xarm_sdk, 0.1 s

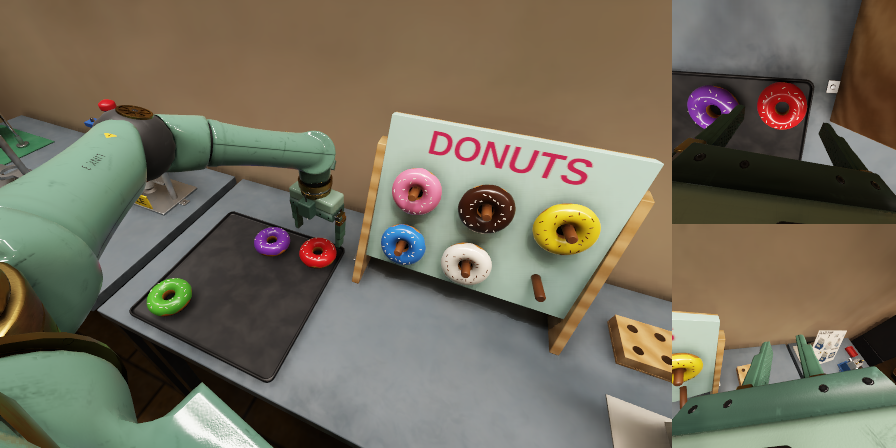R 569 -183 483, 83 -44 -35, -11 -73 68, 34. L 528 377 91, 0 -1 -100, 2 -100 1, 104. Base. Head 35 44. Camera 122 47 614, 59 41 -69, 57 -82 0
right.set_servo_cartesian([569.3, -183.2, 482.7, 117.3, -40.6, 43.3])
right.set_gripper_position(262)
left.set_servo_cartesian([527.9, 377.1, 90.8, 179.6, -0.1, 1.3])
left.set_gripper_position(806)
base.move(0.0, 0.0, 0.0)
head.move(34.7, 43.7)

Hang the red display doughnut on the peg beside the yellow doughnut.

right.set_servo_cartesian([569.1, -183.2, 482.8, 117.3, -40.6, 43.3])
left.set_servo_cartesian([526.4, 378.3, 78.2, 179.7, -0.1, 1.4])
head.move(34.5, 43.7)
